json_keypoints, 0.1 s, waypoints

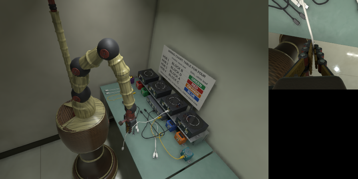R 340 -185 178, 1 0 -100, 36 -93 1, 2. Base. Camera 124 -779 1164, 27 71 -65, 95 -30 7
{"arm": {"points": [338.7, -184.5, 297.9, 335.7, -174.6, 177.9, 343.7, -195.3, 178.0]}, "base": [0.0, 0.0, 0.000]}

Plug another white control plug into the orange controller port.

{"arm": {"points": [349.2, -197.2, 371.7, 346.4, -188.0, 251.7, 353.6, -206.7, 251.7]}, "base": [0.2, -0.5, 0.000]}
